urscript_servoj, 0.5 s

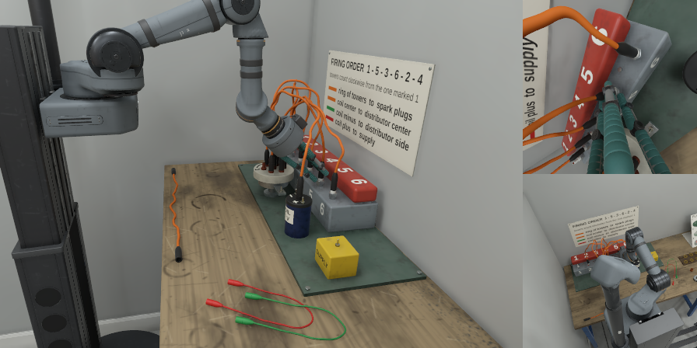R joints 65 -69 60 118 16 -52 44, 646 -108 135, 72 3 -70, -31 -88 -36, 30. Torso joints 942. Base. Camera 174 -991 515, 29 88 -37, 95 -31 3
servoj([1.1318, -1.2111, 1.0486, 2.0668, 0.2713, -0.9038, 0.7662])
rq_move(196)
set_torso([0.942])
set_base([0.000, 0.000, 0.0000])

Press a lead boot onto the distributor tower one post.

servoj([1.2119, -1.3105, 0.9162, 2.2099, 0.2940, -0.9176, 0.7706])
set_torso([0.939])
set_base([0.000, 0.000, 0.0001])
